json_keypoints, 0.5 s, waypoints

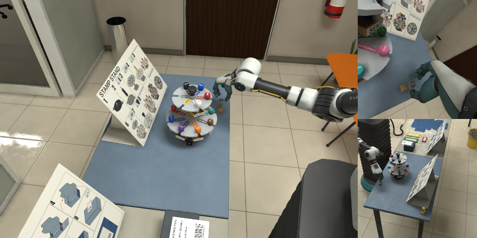R 467 -567 89, 0 0 -100, 88 -47 0, 35, tips 15 22 124, 24 71 125, 7 72 125, -10 40 66, -21 40 59. Base. Camera 291 373 888, 27 -65 -71, -93 -37 -1
{"arm": {"points": [467.1, -567.4, 208.9, 443.0, -554.3, 88.9, 491.4, -579.9, 88.9], "thumb": [15.0, 21.7, 124.1], "index": [23.7, 71.1, 125.2], "middle": [6.7, 71.8, 124.8], "ring": [-9.7, 39.9, 65.9], "little": [-21.2, 39.6, 59.2]}, "base": [0.0, 0.0, 0.000]}

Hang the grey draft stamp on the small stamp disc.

{"arm": {"points": [467.2, -565.6, 183.2, 450.7, -557.2, 63.1, 484.3, -575.0, 63.2], "thumb": [16.1, 35.9, 122.2], "index": [22.7, 63.9, 124.2], "middle": [5.7, 64.6, 123.9], "ring": [-9.7, 40.9, 63.9], "little": [-21.8, 39.7, 58.6]}, "base": [-0.1, 0.4, 0.000]}
